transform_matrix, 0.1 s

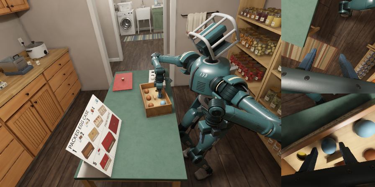R 312 -197 80, 1 0 -100, 40 92 0, 56. L 290 380 179, 0 0 -100, -99 15 0, 60. Base. Camera 685 765 839, -17 -79 -58, -95 29 -10
right matrix: -0.916 0.401 0.012 0.312 0.401 0.916 -0.001 -0.197 -0.011 0.004 -1.000 0.080; gripper: 0.056
left matrix: -0.153 -0.988 -0.001 0.290 -0.988 0.153 -0.002 0.380 0.003 0.001 -1.000 0.179; gripper: 0.060
base: 0.000 0.000 0.000

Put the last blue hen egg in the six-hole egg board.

right matrix: -0.905 0.425 0.012 0.307 0.425 0.905 -0.001 -0.209 -0.011 0.004 -1.000 0.126
left matrix: -0.153 -0.988 -0.001 0.290 -0.988 0.153 -0.002 0.381 0.003 0.001 -1.000 0.179
